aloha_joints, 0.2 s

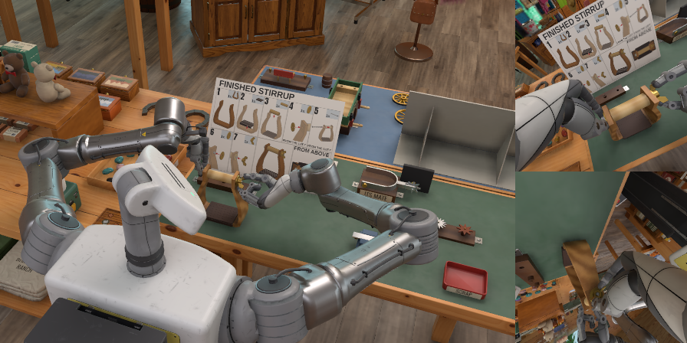R joints 73 51 -89 89 -15 47 -42, 617 23 154, 28 96 -2, -75 21 -63, 11, tips 15 32 134, 16 69 135, 7 48 80, -11 44 72. L joints 60 55 -47 122 63 -90 77, 618 156 160, -20 -18 -96, -98 -2 20, 0, tips 17 -43 133, 18 -65 135, 7 -49 67, -11 -47 60. Torso joints 722. Base. Camera -523 -393 1183, 74 24 -63, 34 -94 3
[1.051, 0.958, -0.822, 2.128, 1.101, -1.568, 1.351, 0.00, 0.017, -0.043, 0.133, 0.018, -0.065, 0.135, 0.007, -0.049, 0.067, -0.011, -0.047, 0.060, 1.279, 0.895, -1.549, 1.548, -0.264, 0.823, -0.737, 0.10, 0.015, 0.032, 0.134, 0.016, 0.069, 0.135, 0.007, 0.048, 0.080, -0.011, 0.044, 0.072, 0.722, 0.000, 0.000, 0.000]

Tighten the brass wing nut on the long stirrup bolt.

[1.049, 0.958, -0.823, 2.130, 1.093, -1.566, 1.354, 0.00, 0.017, -0.080, 0.113, 0.027, -0.017, 0.102, 0.007, -0.049, 0.067, -0.011, -0.047, 0.060, 1.300, 0.887, -1.575, 1.533, -0.225, 0.853, -0.667, 0.00, 0.016, 0.038, 0.133, 0.015, 0.069, 0.135, 0.007, 0.047, 0.080, -0.011, 0.044, 0.072, 0.723, 0.000, 0.000, 0.000]
